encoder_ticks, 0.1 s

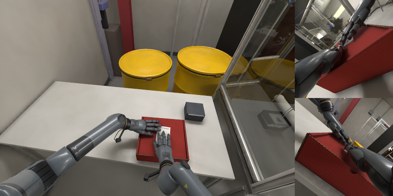R joints -12 21 -41 111 144 47 -124, 415 -32 46, 33 2 -94, 94 6 33, 28, tips 58 103 74, 33 143 97, 6 153 101, -22 144 97. L joints 17 31 -36 85 84 -44 -71, 529 74 46, 18 -28 -94, -21 93 -31, 29, tips 58 -103 74, 33 -143 95, 6 -153 100, -22 -144 97. Torso joints 813. Base. Head 7 46. Camera 129 10 769, 69 8 -72, 12 -99 0
1908,2291,1583,3308,3692,2582,639,28,58,103,74,33,143,97,6,153,101,-22,144,97,2243,2405,1636,3009,3002,1547,1240,29,58,-103,74,33,-143,95,6,-153,100,-22,-144,97,813,0,0,2048,2126,2569

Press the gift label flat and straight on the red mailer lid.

1911,2288,1583,3300,3691,2579,641,28,58,103,74,33,143,97,6,152,102,-22,143,97,2247,2404,1629,3006,2990,1548,1251,27,58,-103,74,32,-140,99,5,-151,103,-22,-144,97,813,0,0,2048,2125,2570
